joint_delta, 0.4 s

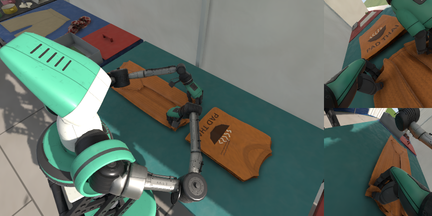R joints 71 39 -64 100 95 -75 -51, 461 -41 19, 1 -1 -100, -23 97 -1, 13, tips 14 28 125, 21 56 126, 4 56 125, -12 53 122, -28 55 109. L joints 78 15 -58 58 83 -69 -46, 638 8 18, 1 0 -100, -24 97 -1, 12, tips 14 -33 125, 21 -61 125, 4 -58 126, -13 -50 122, -28 -54 109. Torso joints 179. Base. Camera 102 -537 902, 32 55 -77, 83 -56 -5

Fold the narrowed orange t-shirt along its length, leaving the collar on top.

R499498499495500500498487t500503500i500490498m500491500r500494499l500493500 L499499499493500498496488t501493499i500500500m500500499r500503500l501505500 B500500500
